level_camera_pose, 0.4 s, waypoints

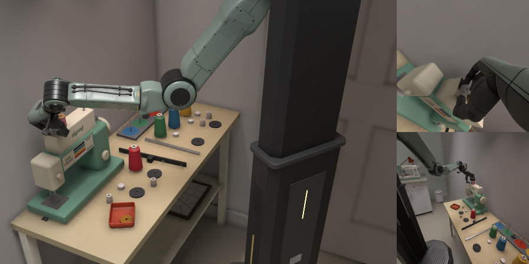R -469 809 1274, 19 88 43, -91 0 42, 18, tips 22 31 129, 23 83 131, 8 52 89, -13 49 79. Base. Camera 1102, 0 54 84, 100 0 0
R383702568519588543409500542018t500500500i500500500m500500500r500500500 B500500500

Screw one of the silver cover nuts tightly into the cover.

R385702572519588543409500542016t500501500i500497499r500500499
